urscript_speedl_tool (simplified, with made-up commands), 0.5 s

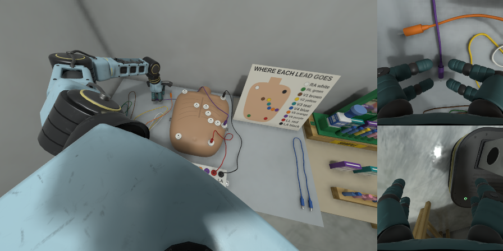R 157 928 -330, -3 100 -4, -80 0 60, 112, tips 19 -66 131, 19 66 131, -19 66 131, -19 -66 131. L -175 632 532, 1 100 -1, -9 0 -100, 20, tips 19 18 109, 19 -18 109, -19 -18 109, -19 18 109. Base. Head 40 62. Camera 1438, 0 88 47, 100 0 0

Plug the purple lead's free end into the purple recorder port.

right: speedl(in_tool([0.000, 0.000, 0.000, 0.00, 0.00, 0.00]), a=5)
right: rq_move(0)
right: set_thumb([0.000, 0.000, 0.000])
right: set_index([0.000, 0.000, 0.000])
right: set_middle([0.000, 0.000, 0.000])
right: set_ring([0.000, 0.000, 0.000])
left: speedl(in_tool([0.004, 0.002, 0.055, 0.02, 0.00, -0.04]), a=5)
left: rq_move(209)
left: set_thumb([0.000, 0.000, 0.000])
left: set_index([0.000, 0.000, 0.000])
left: set_middle([0.000, 0.000, 0.000])
left: set_ring([0.000, 0.000, 0.000])
set_base([0.000, 0.000, 0.000])
set_head([0.00, 0.00])
